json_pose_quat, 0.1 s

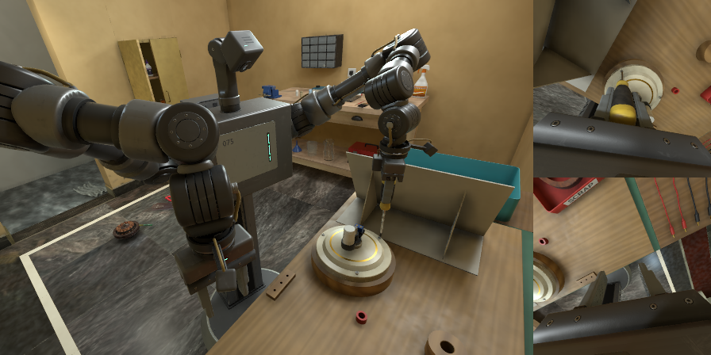R 490 -271 247, 1 0 -100, 0 -100 0, 56. L 465 228 231, 0 0 -100, 60 -80 0, 29. Base. Camera 783 -356 634, -74 47 -48, 57 82 -7
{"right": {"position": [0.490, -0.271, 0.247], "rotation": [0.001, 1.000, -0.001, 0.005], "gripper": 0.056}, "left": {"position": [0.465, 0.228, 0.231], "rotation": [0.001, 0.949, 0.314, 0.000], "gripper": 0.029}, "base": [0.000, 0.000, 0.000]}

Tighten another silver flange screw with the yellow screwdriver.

{"left": {"position": [0.467, 0.226, 0.231], "rotation": [0.001, 0.821, 0.571, 0.001], "gripper": 0.000}}
